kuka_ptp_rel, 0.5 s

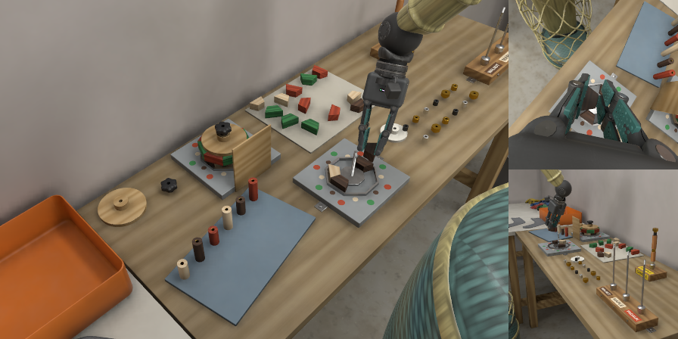R joints 143 3 19 111 10 -54 43, 585 -22 155, -41 27 -87, 57 82 -1, 24. Torso joints 586. Camera -131 351 865, 69 -11 -71, -18 -98 -2

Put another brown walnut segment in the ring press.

PTP_REL {A1 -3.42, A2 1.91, A3 -1.82, A4 5.64, A5 8.80, A6 14.87, A7 5.88}
GRIP(18.2)
